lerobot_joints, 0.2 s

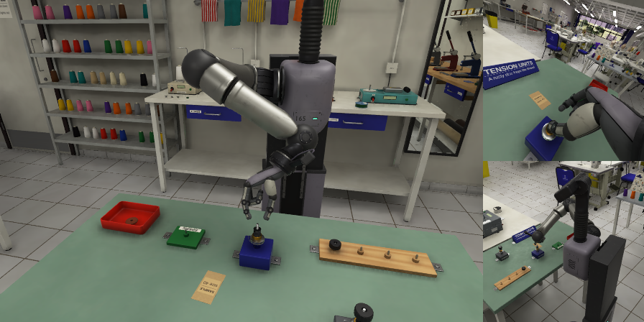R joints 113 34 52 119 64 96 4, 485 -154 122, 49 -2 -87, 1 -100 3, 15, tips 13 20 104, 13 58 105, 6 37 56, -9 34 51. Torso joints 817. Base. Camera 1029 -161 501, -91 -5 -42, -5 100 0
{"j1.pos": 113.0, "j2.pos": 33.8, "j3.pos": 52.4, "j4.pos": 119.2, "j5.pos": 64.3, "j6.pos": 96.2, "j7.pos": 3.7, "grip.pos": 18, "thumb_x.pos": 12.9, "thumb_y.pos": 20.4, "thumb_z.pos": 104.4, "index_x.pos": 12.9, "index_y.pos": 58.2, "index_z.pos": 105.4, "middle_x.pos": 5.5, "middle_y.pos": 36.9, "middle_z.pos": 56.3, "ring_x.pos": -8.6, "ring_y.pos": 34.4, "ring_z.pos": 50.5, "t1.pos": 817.1, "forward.pos": 0.0, "left.pos": 0.0, "turn_left.pos": 0.0}

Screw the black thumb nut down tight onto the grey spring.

{"j1.pos": 114.0, "j2.pos": 34.1, "j3.pos": 52.8, "j4.pos": 119.5, "j5.pos": 65.1, "j6.pos": 96.6, "j7.pos": 3.0, "grip.pos": 18, "thumb_x.pos": 13.0, "thumb_y.pos": 20.2, "thumb_z.pos": 104.5, "index_x.pos": 12.9, "index_y.pos": 58.7, "index_z.pos": 105.4, "middle_x.pos": 5.5, "middle_y.pos": 36.9, "middle_z.pos": 61.2, "ring_x.pos": -8.6, "ring_y.pos": 34.0, "ring_z.pos": 54.9, "t1.pos": 817.1, "forward.pos": 0.0, "left.pos": -0.1, "turn_left.pos": 0.0}
